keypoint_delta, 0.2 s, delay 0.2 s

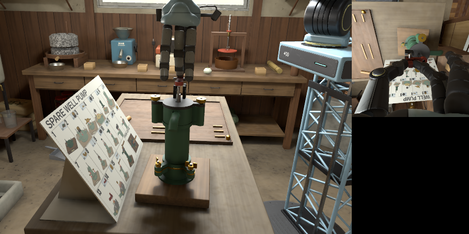R 16 172 783, 1 100 -8, -11 -8 -99, 7, tips 0 -16 175, 30 96 176, 0 14 178, -30 95 176. Base. Camera 1392, 1 37 93, 100 -2 0

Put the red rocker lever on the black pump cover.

R500504504499499486500499499t500510496i500500500m500483492r500500500 B500500500
